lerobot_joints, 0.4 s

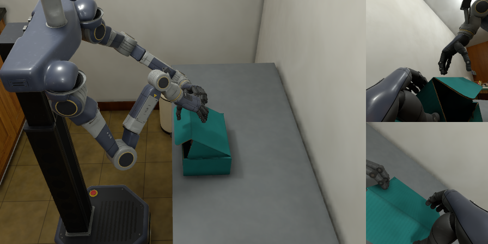R joints -2 29 -33 108 -3 -100 33, 475 -30 1039, 1 4 -100, 100 4 2, 80, tips 15 -1 124, 21 94 126, 4 94 125, -13 94 122, -27 95 107. L joints 59 48 -106 55 -2 68 76, 493 115 966, 8 -92 -37, -53 28 -80, 57, tips 15 -10 124, 21 -83 126, 4 -83 125, -13 -83 121, -27 -85 110. Torso joints 682. Base. Camera 415 -1113 2044, 2 72 -69, 100 -3 0
{"right_j1.pos": -2.4, "right_j2.pos": 29.1, "right_j3.pos": -32.6, "right_j4.pos": 108.0, "right_j5.pos": -3.4, "right_j6.pos": -99.6, "right_j7.pos": 32.9, "right_grip.pos": 83, "right_thumb_x.pos": 15.1, "right_thumb_y.pos": -0.6, "right_thumb_z.pos": 124.1, "right_index_x.pos": 21.1, "right_index_y.pos": 94.0, "right_index_z.pos": 125.6, "right_middle_x.pos": 4.1, "right_middle_y.pos": 94.1, "right_middle_z.pos": 125.4, "right_ring_x.pos": -12.9, "right_ring_y.pos": 93.8, "right_ring_z.pos": 121.6, "right_little_x.pos": -27.3, "right_little_y.pos": 94.8, "right_little_z.pos": 107.1, "left_j1.pos": 58.6, "left_j2.pos": 47.6, "left_j3.pos": -105.8, "left_j4.pos": 55.1, "left_j5.pos": -1.6, "left_j6.pos": 68.1, "left_j7.pos": 75.6, "left_grip.pos": 60, "left_thumb_x.pos": 14.9, "left_thumb_y.pos": -10.4, "left_thumb_z.pos": 124.3, "left_index_x.pos": 20.5, "left_index_y.pos": -82.7, "left_index_z.pos": 125.7, "left_middle_x.pos": 4.3, "left_middle_y.pos": -82.9, "left_middle_z.pos": 125.5, "left_ring_x.pos": -12.6, "left_ring_y.pos": -83.2, "left_ring_z.pos": 121.4, "left_little_x.pos": -27.0, "left_little_y.pos": -85.4, "left_little_z.pos": 109.5, "t1.pos": 681.6, "forward.pos": 0.0, "left.pos": 0.0, "turn_left.pos": 0.0}

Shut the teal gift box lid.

{"right_j1.pos": -5.0, "right_j2.pos": 28.8, "right_j3.pos": -34.1, "right_j4.pos": 104.0, "right_j5.pos": -6.4, "right_j6.pos": -98.6, "right_j7.pos": 36.2, "right_grip.pos": 83, "right_thumb_x.pos": 15.2, "right_thumb_y.pos": -0.2, "right_thumb_z.pos": 124.2, "right_index_x.pos": 21.1, "right_index_y.pos": 93.5, "right_index_z.pos": 125.3, "right_middle_x.pos": 4.1, "right_middle_y.pos": 93.9, "right_middle_z.pos": 125.4, "right_ring_x.pos": -12.9, "right_ring_y.pos": 94.0, "right_ring_z.pos": 121.6, "right_little_x.pos": -27.2, "right_little_y.pos": 95.1, "right_little_z.pos": 107.5, "left_j1.pos": 58.6, "left_j2.pos": 47.6, "left_j3.pos": -105.8, "left_j4.pos": 55.2, "left_j5.pos": -1.6, "left_j6.pos": 68.1, "left_j7.pos": 75.5, "left_grip.pos": 57, "left_thumb_x.pos": 15.0, "left_thumb_y.pos": -11.4, "left_thumb_z.pos": 124.4, "left_index_x.pos": 21.5, "left_index_y.pos": -80.7, "left_index_z.pos": 124.7, "left_middle_x.pos": 4.3, "left_middle_y.pos": -82.2, "left_middle_z.pos": 125.5, "left_ring_x.pos": -12.6, "left_ring_y.pos": -83.2, "left_ring_z.pos": 121.4, "left_little_x.pos": -27.0, "left_little_y.pos": -84.7, "left_little_z.pos": 109.5, "t1.pos": 681.5, "forward.pos": 0.0, "left.pos": 0.0, "turn_left.pos": 0.0}
